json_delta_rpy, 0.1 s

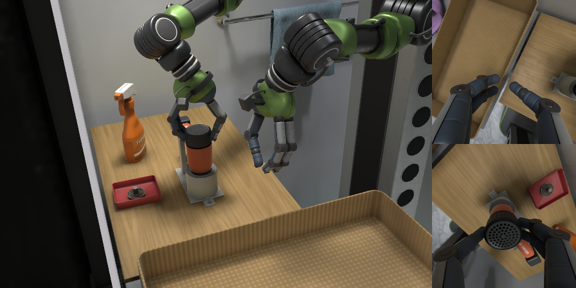R 521 106 160, 0 -5 -100, 84 -54 3, 50, tips 0 -36 145, 12 30 146, -12 31 145. L 465 328 197, 25 23 -94, 28 -95 -15, 17, tips 0 18 145, 12 -16 147, -12 -17 147. Base. Camera 805 982 677, -30 -81 -51, -93 38 -5

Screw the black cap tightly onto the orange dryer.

{"right": {"rotation": {"roll": 0.1, "pitch": 0.1, "yaw": -11.4}, "grip": 0.28}, "left": {"grip": 0.13}}
